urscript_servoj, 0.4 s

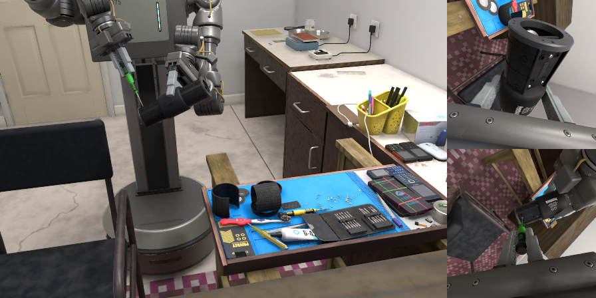R joints 122 18 -105 126 -57 -9 43, 492 -34 304, 43 34 -84, 29 83 48, 16. L joints 28 -4 -22 126 12 -104 -111, 570 98 235, 72 -25 -64, 50 -46 74, 69. Torso joints 663. Camera 1620 47 611, -88 15 -46, 18 98 -3
servoj([2.1301, 0.3197, -1.8347, 2.1935, -0.9977, -0.1599, 0.7420]) # right
rq_move(219) # right
servoj([0.4823, -0.0674, -0.3799, 2.2032, 0.2123, -1.8110, -1.9389]) # left
rq_move(95) # left
set_torso([0.663])

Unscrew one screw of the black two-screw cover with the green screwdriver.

servoj([2.1089, 0.3334, -1.8118, 2.2111, -1.0107, -0.2033, 1.6960]) # right
rq_move(255) # right
servoj([0.4824, -0.0673, -0.3802, 2.2067, 0.2121, -1.8121, -1.9376]) # left
rq_move(138) # left
